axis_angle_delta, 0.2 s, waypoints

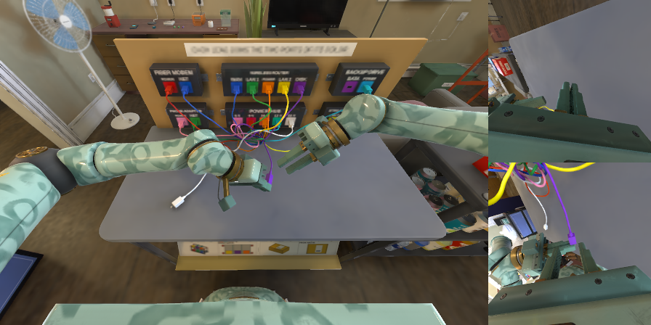R 431 -114 117, -16 73 -67, 3 -67 -74, 34. L 394 -59 70, 6 -67 -74, 35 71 -61, 3. Base. Head 0 51. Camera 154 0 477, 63 0 -78, 0 -100 0

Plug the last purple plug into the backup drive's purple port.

right position: -0.1 0.8 -0.8; rotation: 1.00 0.06 0.00 0.5
left position: 0.0 0.0 0.0; rotation: -0.19 0.84 -0.50 0.2; gripper: 0.0
base: 0.0 0.0 0.0
head: 0.1 0.0
